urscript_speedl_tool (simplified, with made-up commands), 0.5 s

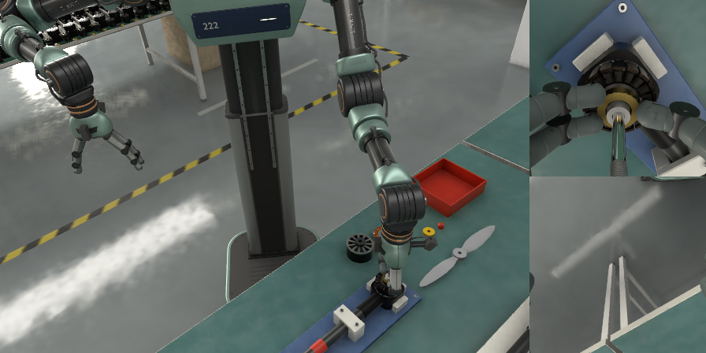R -430 574 781, 0 100 0, 100 0 4, 126, tips 0 -75 146, 12 74 147, -12 74 147. L 202 793 569, 0 100 0, -8 0 -100, 21, tips 0 21 129, 12 -16 131, -12 -18 131. Base. Camera 868, -6 64 77, 100 10 0

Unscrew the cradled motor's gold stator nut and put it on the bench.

right: speedl(in_tool([0.001, -0.001, 0.000, 0.00, 0.00, 0.00]), a=5)
right: rq_move(0)
right: set_thumb([0.000, 0.000, 0.000])
right: set_index([0.000, 0.000, 0.000])
right: set_middle([0.000, 0.000, 0.000])
left: speedl(in_tool([-0.001, -0.001, 0.000, 0.01, 0.00, 1.16]), a=5)
left: rq_move(184)
left: set_thumb([0.000, 0.011, 0.001])
left: set_index([0.000, -0.021, 0.000])
left: set_middle([0.000, -0.017, 0.002])
set_base([0.000, 0.000, 0.000])
